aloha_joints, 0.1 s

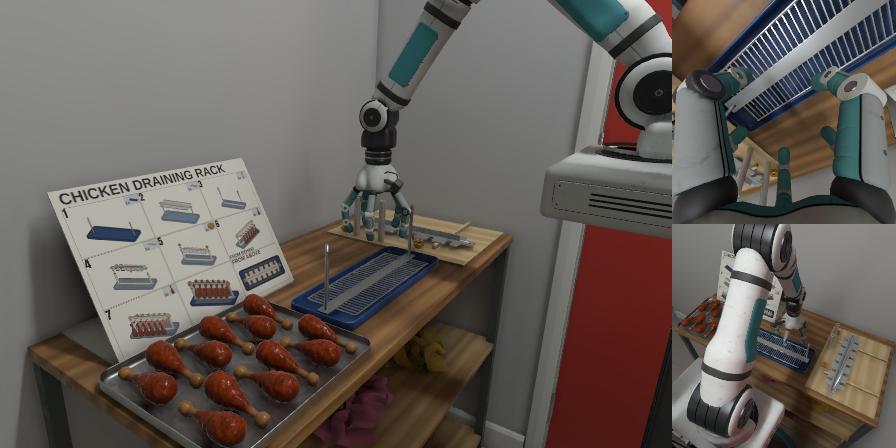R joints -7 38 110 0 33 5, 549 64 893, -1 -1 -100, 100 5 -1, 108, tips 0 -67 147, 57 -19 147, 35 49 147, -35 48 147, -57 -18 147. Torso joints 745. Base. Camera -10 964 1234, 57 -76 -30, -80 -60 2
[-0.130, 0.659, 1.922, -0.008, 0.573, 0.091, 0.69, 0.000, -0.067, 0.147, 0.057, -0.019, 0.147, 0.035, 0.049, 0.147, -0.035, 0.048, 0.147, -0.057, -0.018, 0.147, 0.745, 0.000, 0.000, 0.000]

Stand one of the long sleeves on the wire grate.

[-0.093, 0.658, 1.900, -0.013, 0.596, 0.058, 0.57, 0.000, -0.059, 0.147, 0.046, -0.015, 0.147, 0.028, 0.039, 0.147, -0.028, 0.038, 0.147, -0.046, -0.014, 0.147, 0.745, 0.000, 0.000, 0.000]
